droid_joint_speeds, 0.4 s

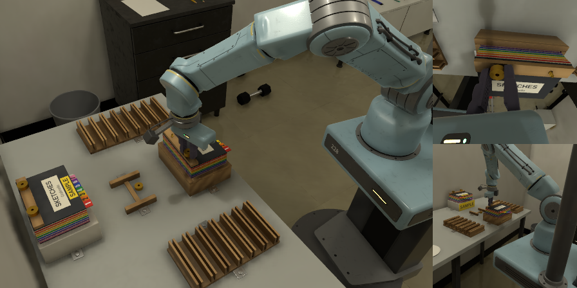R joints -13 52 -43 97 30 58 86, 587 -130 875, 0 0 -100, 48 -88 0, 20. Torso joints 518. Base. Camera 806 508 1507, -32 -67 -67, -92 39 5

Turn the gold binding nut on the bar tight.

[-0.20, 0.17, -0.39, 0.06, 0.29, 0.25, 1.16, 0.83, 0.000, 0.000, 0.000, 0.000]
